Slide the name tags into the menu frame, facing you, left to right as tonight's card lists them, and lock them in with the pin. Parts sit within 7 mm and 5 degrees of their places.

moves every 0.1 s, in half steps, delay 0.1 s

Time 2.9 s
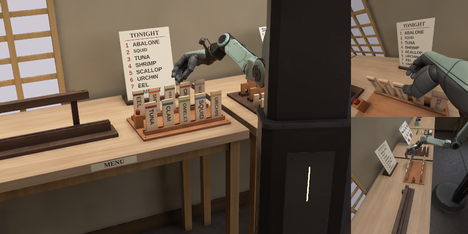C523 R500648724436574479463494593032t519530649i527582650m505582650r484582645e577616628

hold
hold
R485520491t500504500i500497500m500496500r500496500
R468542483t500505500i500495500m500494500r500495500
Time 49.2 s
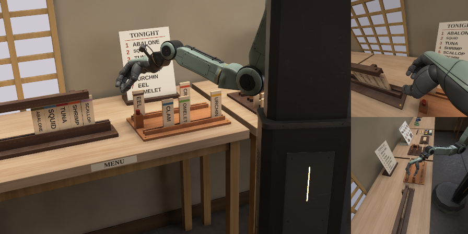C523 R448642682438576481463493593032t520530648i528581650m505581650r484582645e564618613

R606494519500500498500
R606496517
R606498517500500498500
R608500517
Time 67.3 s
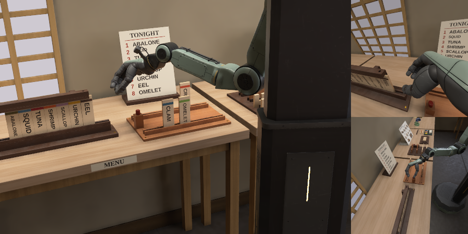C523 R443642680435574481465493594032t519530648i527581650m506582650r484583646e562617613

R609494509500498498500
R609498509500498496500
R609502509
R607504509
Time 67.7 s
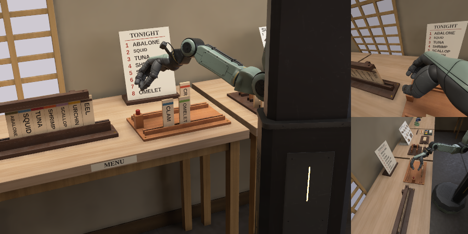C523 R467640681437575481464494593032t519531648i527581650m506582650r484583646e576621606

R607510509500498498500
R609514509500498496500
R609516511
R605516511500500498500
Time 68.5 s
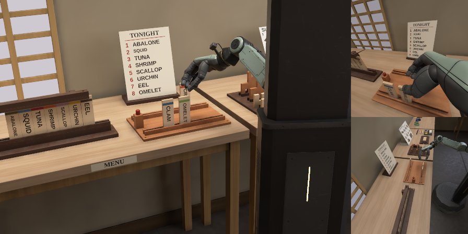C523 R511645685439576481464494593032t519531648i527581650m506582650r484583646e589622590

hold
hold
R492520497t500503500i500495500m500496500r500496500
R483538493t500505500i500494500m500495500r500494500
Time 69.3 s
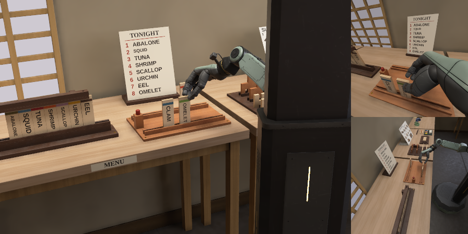C523 R509656684440577481464495593020t520536648i527573651m506576650r484575646e590622589

R494536497t500504500i500493499m500495500r500494500
R496530498t500504500i500494500m500495500r500494500
R498518498t500504500i500495500m500495500r500494500
R500506500t500499500i500501500m500494500r500495500
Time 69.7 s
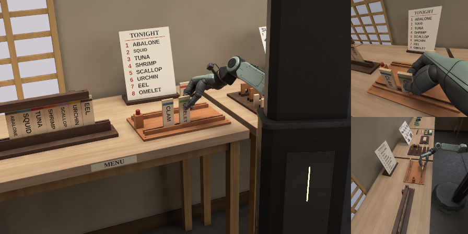C523 R507663683440577480463495593010t520539649i527566650m506570650r484568646e590622589

Ri500501499m500494500
Rt500506498i500495498m500499499r500496499
Rt501515496i500490497m500500498r500496499
Rt502522493i499487496m500498497r500497500
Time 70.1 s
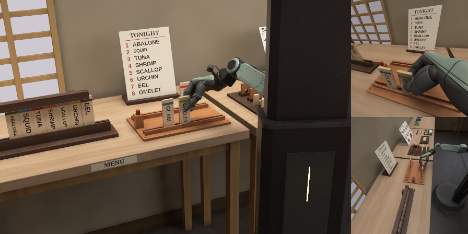C523 R507665683440577480464495593006t520539649i527565650m506564650r484562646e590622589

R500496500t502522493i499487495m500495497
R500470500i499486495
R500440500t502520494
R500414500i499485494
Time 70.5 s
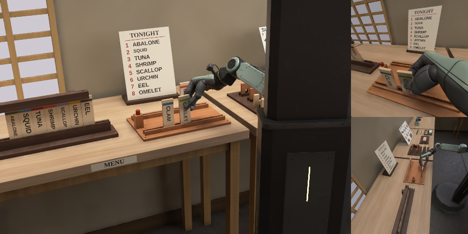C523 R507662683440577481464495593004t520542648i527564651m505565649r484559646e590622589

R500400500
R498394498
R490396499
R464412499
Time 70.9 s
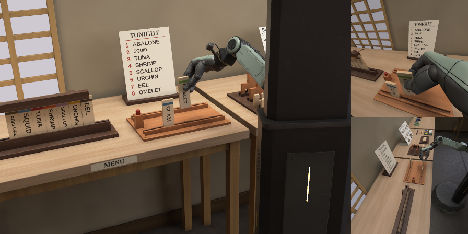C523 R507642683440577481464495593004t519542649i526564651m505565649r484559646e589622591

R438434497
R413470497
R401502496
R397520494
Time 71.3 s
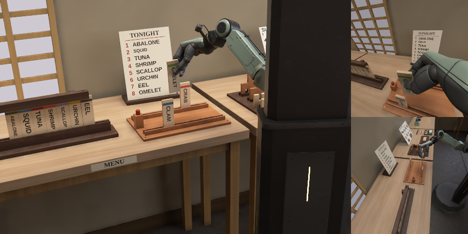C523 R494627682440578481464495593004t519542649i526564651m505565649r484559646e585622600

R397524494
R397526494
R399528496t503520493m500496498
R399528496
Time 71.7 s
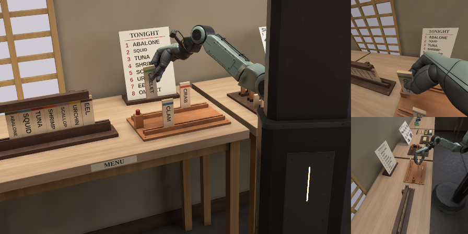C523 R471632681440577480463495593004t519542649i526564651m505565649r484559646e576621607

R397526494
R397526494
R399528494
R401532494
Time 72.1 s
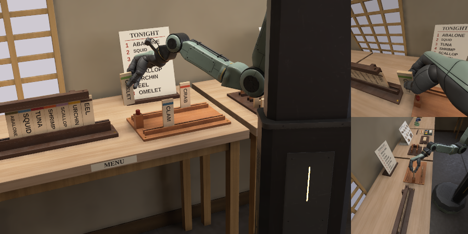C523 R452637680440577480463495593004t519542649i526564651m505566649r484559646e564618613

R405536496
R425546494
R451552492
R478538496
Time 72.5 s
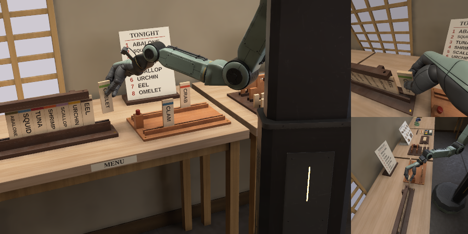C523 R429646678440577480463495593004t519542649i526564651m505566649r484559646e550612618

R494514498
hold
hold
hold
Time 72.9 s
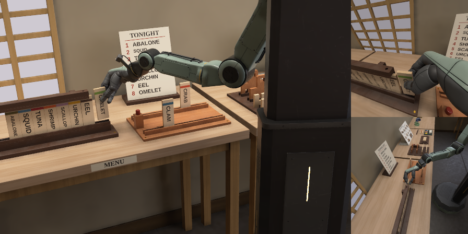C523 R425651678440577480464495593004t519542649i526564651m505566649r484559646e548611618

hold
R504506502496506504500
R506510503495512506500i500484494m501496499
R506514502496510502500
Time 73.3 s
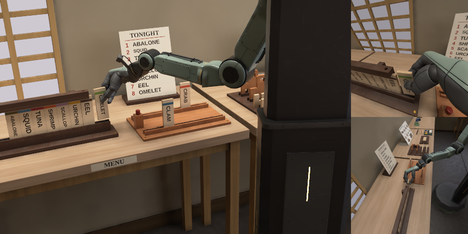C523 R426651678438576481465496594004t519542649i526564651m505566649r484559646e549612618

R502516500
R498520498
R494518498
R490512497
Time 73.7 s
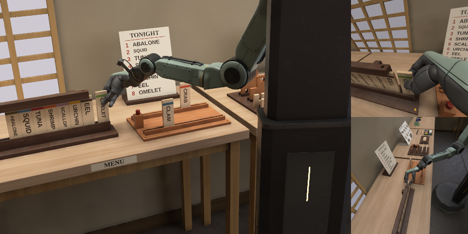C523 R426654678437575482470497595004t519542649i527564651m506566650r484559646e549612617

R485508493
R475502490
R465502485
R459502485500500502500
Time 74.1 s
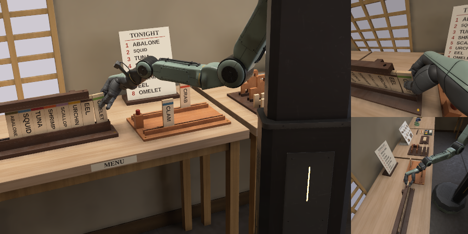C523 R423656677437575482470497595004t519542649i527564651m506566650r484559646e546611618

R461502485
R467502487
R471502488
R483502493
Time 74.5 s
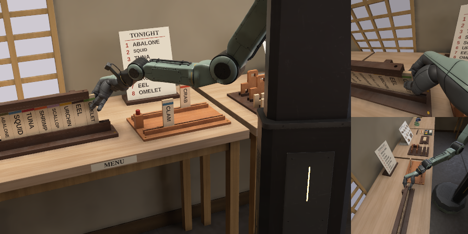C523 R415656674436575482470497595004t519542649i527564651m506566650r484559646e540607618

hold
hold
R500502500t504519493i499483493
Rt503514496i499487495m500497499
R498502500t501505499i500496499m500499500
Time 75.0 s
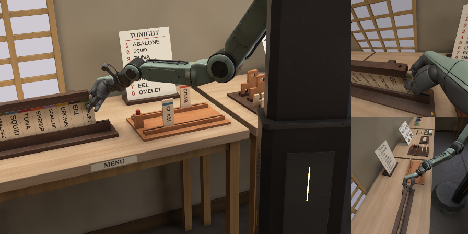C523 R412656673436575482470497595004t519542649i527564651m506566650r484559646e538606618

R496504498t499500500i500501500m500501500
Rt500499500r500501500
Ri500501500m500501500r500502500
Rm500501500
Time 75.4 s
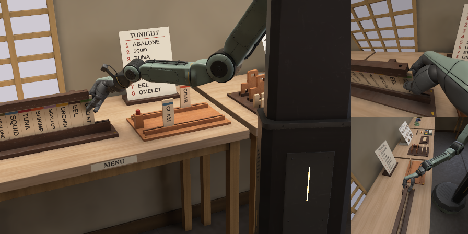C523 R412657673436575482469497595007t519540649i527566651m506567650r484559646e538606618

Rt500498500i500503500m500503500r500504500
Rt500494500i500508499m500507500r500508500
R504500502t500491500i500513499m500509500r500515501
R519510509498496498500t501490499i500513499m500510499r500518500
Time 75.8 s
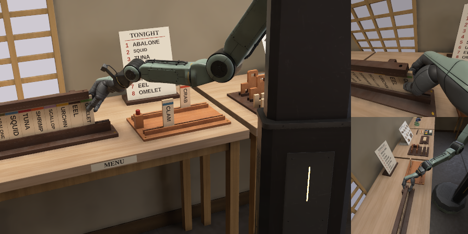C523 R412657673436575482469496595017t519536649i527571650m506573650r484567646e538606618

R535522513498494496500t501494500m500507500
R545528510498492496500t500498500m500504500
R546528502498492496500t500501500
R531520485t500502500
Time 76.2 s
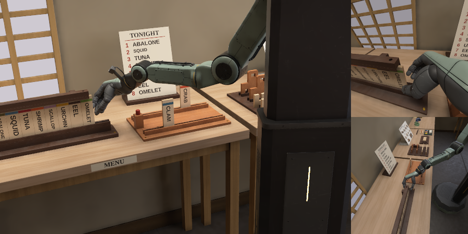C523 R418661674439576479466499594034t520529649i527582650m506581650r484582646e542608619

R512512471
R494506470
R478502480
R473500488
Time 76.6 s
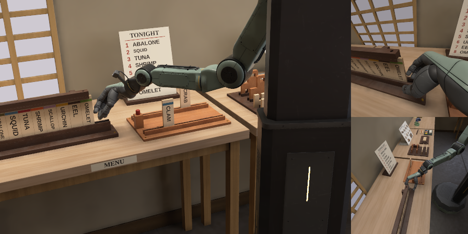C523 R421664669440576477464499593032t520530649i527582650m505581650r484582646e546611616

R473500490
R475500490
R477498490
R483498493
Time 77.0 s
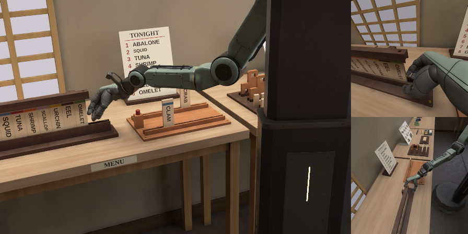C523 R416664667440576477464500593032t520530649i527582650m505581650r484582646e541608617

R490500495
R494500498
hold
hold
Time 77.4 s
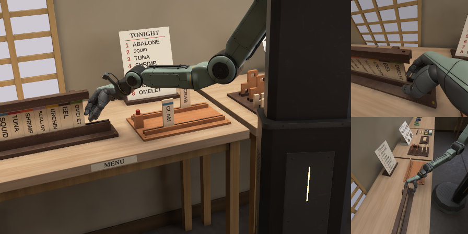C523 R414664666440577477464499593032t520530649i527582650m506581650r484582646e539607617

hold
R519488507
R539478515500498498500
R552472520503500492500
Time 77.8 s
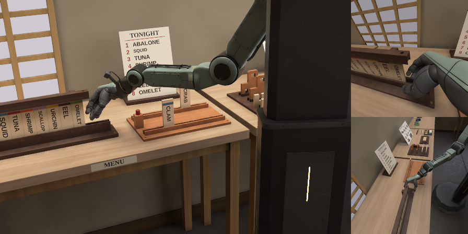C523 R415663667440577477464499593032t520530649i527582650m506581650r484582646e540608617

R554470522507500483500
R552474520510500475500
R548476520514500471500
R546478520515500469500
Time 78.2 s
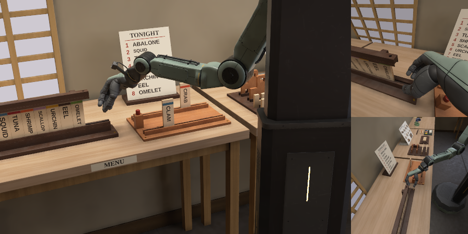C523 R428657672451585482464499593032t520530649i527582650m506581650r484582646e547611616

R546478520515500467500
R548480520515502467500
R550486522515502467500
R558500525513500467500
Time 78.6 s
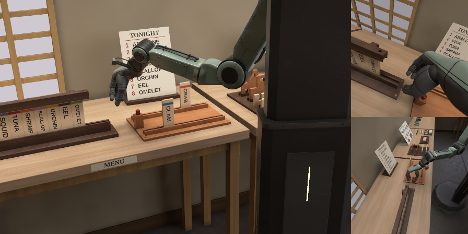C523 R440653677473596493464497593032t520530649i527582650m506581650r484582646e546611616

R567516529513500467500
R566528527512500471500
R556530524510502477500
R533520515507500487500
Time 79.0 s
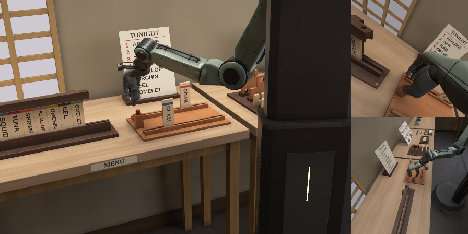C523 R454657683495600502464496593032t520530649i527582650m506581650r484582646e548612616

R512508505
hold
hold
hold
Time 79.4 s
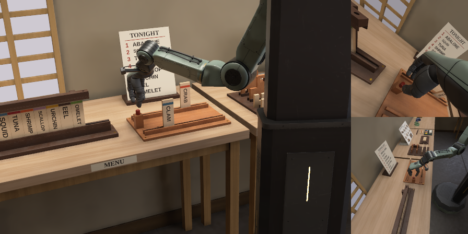C523 R457659684498600504463495593032t520530649i527582650m506581650r484582646e549613615

R500514500t500504500i500497500m500496500r500496500
R502526500t500505500i500496500m500495500r500494500
R502532500t500505500i500496500m500495500
R502532502500502500500t500504500i500496500m500495500r500494500
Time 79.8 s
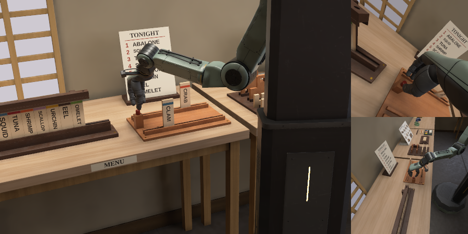C523 R457662684498600504463496593026t520534649i527579650m506578650r484579646e549613615

R500530502t500504500i500496500m500495500r500494500
R500524500t500504500i500495500m500495500r500494500
R502514498t500505500i500495500m500494500r500494500
Rt499500500i500495500m500494500r500494500
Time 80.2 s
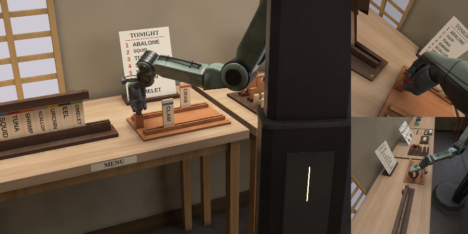C523 R458669685498600504464496593014t520539649i527573650m506571650r484570646e550613615

R500500500i500499500m500494500r500494500
Ri500501500m500494500r500495500
Rt501506498i500498499m500500499r500498500
Rt501513496i500494498m500499498
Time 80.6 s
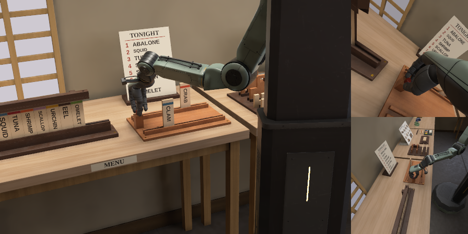C523 R458669685498600504464496593012t519538649i527572650m505565651r484564646e550613615

R500496500t501514496i500492498
R500478500t501512497m500498499
R500458500
R500448500i499491497
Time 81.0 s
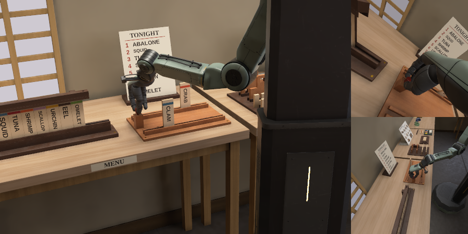C523 R458666685498600504464495593008t519542648i528572650m505565649r484563646e550613615

R500444500t501511497i499490497
R494430498t502512497
R484418495t502513496i499489496m500497499
R455422488t502515496i499488496
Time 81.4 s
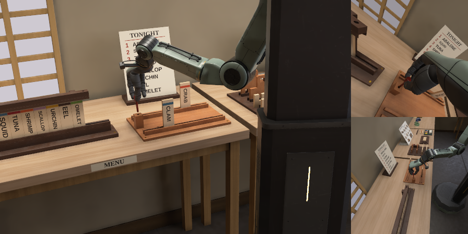C523 R457651684498600504464495593008t519542648i527572650m505565649r484563646e548612616

R426432480
R414440477t502515495
R410442475
R412444473
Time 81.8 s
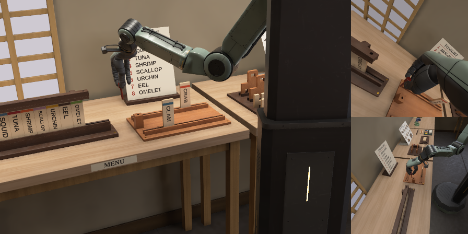C523 R441637680498600504464496593007t519542648i527572650m505565649r484563646e536605618

R414442475
R414440475
R412442475
R414454477
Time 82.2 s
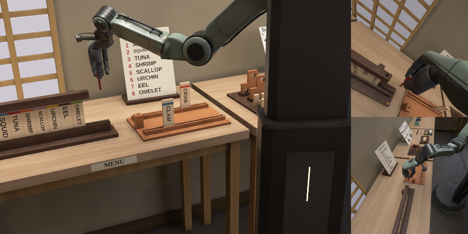C523 R421624674499600504464496593007t519542648i527572650m505565649r484563646e518591619

R424468478
R453490486
R486510495
R502514500
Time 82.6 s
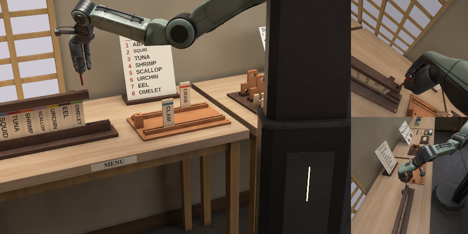C523 R408619670499600504464496593007t519542648i527572650m505565649r484563646e506576618

R502506502
hold
R500502500
Rt502514496i500487496
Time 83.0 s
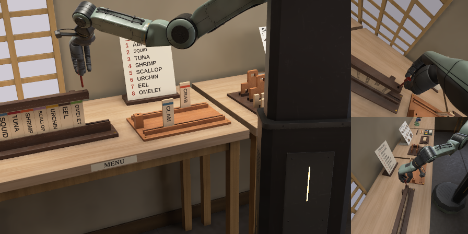C523 R408621671498600504464496593007t519542648i527572650m505565649r484563646e506577618

hold
hold
hold
hold
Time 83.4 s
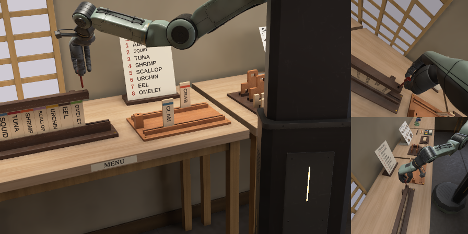C523 R408621671498600504464496593007t519542648i528572651m505565649r484563646e506577618

R504508498502500506500
R508514495507498509500
R508516497505498508500
R504512500
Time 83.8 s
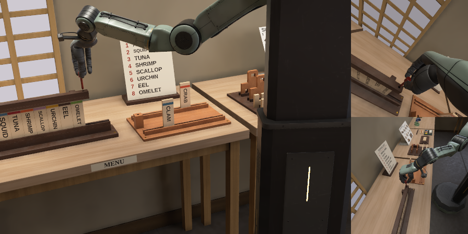C523 R409623670494600507463491593007t519542648i528572651m505564649r484563646e509581617

R500514500
R500520500
Ri499487495m500499499
hold
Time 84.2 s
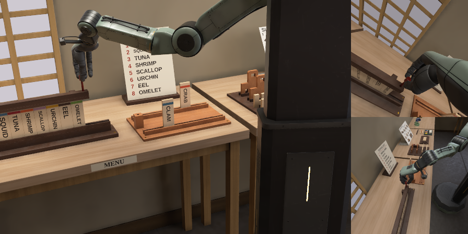C523 R409626670493600507463491593007t519542648i528572651m505564649r484563646e510583617

hold
hold
R500510500
R500522500
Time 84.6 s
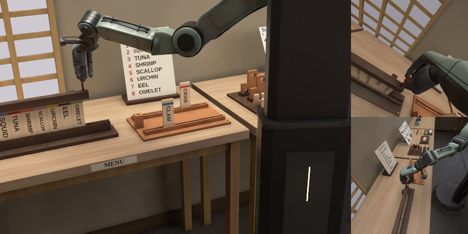C523 R409626670493600507464491593007t519542648i528572650m505565649r484563646e510583617

R500530500
R500530500
R500528500
R502526500
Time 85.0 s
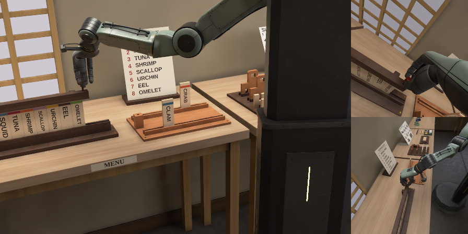C523 R409633670493600507463491593007t519542648i528572650m505565649r484563646e511584616

R500522500
R500514500
R500504500
hold
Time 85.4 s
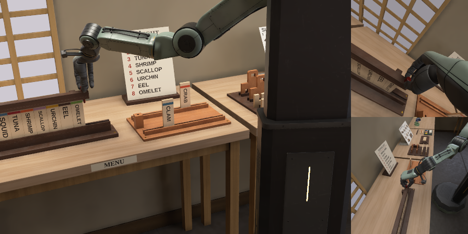C523 R409637670493600507464491593007t519542648i528572650m505565649r484563646e511584616

hold
R500502500t501507498i499493498m500499500
R500504500t499500500i500499500m500499500
Rt500499500i500501500m500501500r500501500
hold
Rt501499500i500501500m500502500r500502500
